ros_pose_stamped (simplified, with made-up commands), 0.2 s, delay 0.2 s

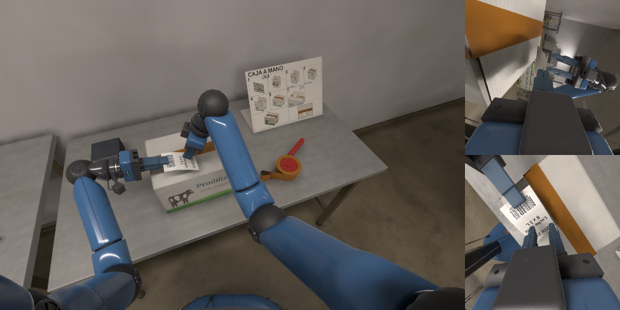R 552 140 275, 10 42 -90, 99 -11 5, 26. L 520 218 260, 34 -92 -21, 7 -20 98, 0. Base. Head 0 52. Camera 106 0 816, 62 0 -78, 0 -100 0
right_pose: {position: {x: 0.5515, y: 0.1402, z: 0.2745}, orientation: {x: -0.723, y: -0.655, z: -0.180, w: 0.125}}
right_gripper: {position: 0.0264}
left_pose: {position: {x: 0.5204, y: 0.2178, z: 0.2596}, orientation: {x: 0.766, y: 0.135, z: 0.110, w: 0.619}}
left_gripper: {position: 0.0003}
base: {forward: 0.0000, left: 0.0000, turn_left: 0.000}
head: {pan: 0.001, tilt: 0.900}

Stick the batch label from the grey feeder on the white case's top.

right_pose: {position: {x: 0.5521, y: 0.1414, z: 0.2421}, orientation: {x: -0.727, y: -0.663, z: -0.133, w: 0.118}}
left_pose: {position: {x: 0.5207, y: 0.2182, z: 0.2197}, orientation: {x: 0.766, y: 0.135, z: 0.111, w: 0.619}}
